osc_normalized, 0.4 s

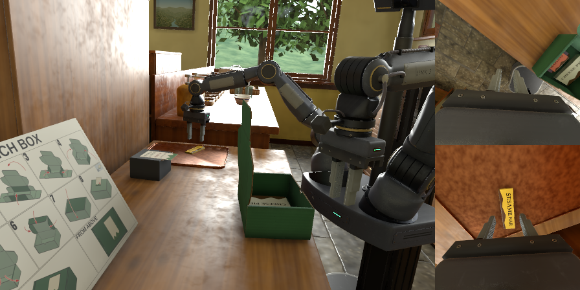R 514 -520 67, 0 0 -100, 70 -71 0, 53. L 460 384 177, -1 0 -100, 13 -99 0, 26. Base. Camera 881 853 419, -31 -91 -26, -95 31 5

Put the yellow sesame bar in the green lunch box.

[0.000, 0.003, -0.248, 0.007, 0.003, -0.007, 0.03, 0.002, -0.002, 0.000, 0.000, 0.000, 0.000, 0.53, 0.000, 0.000, 0.000]
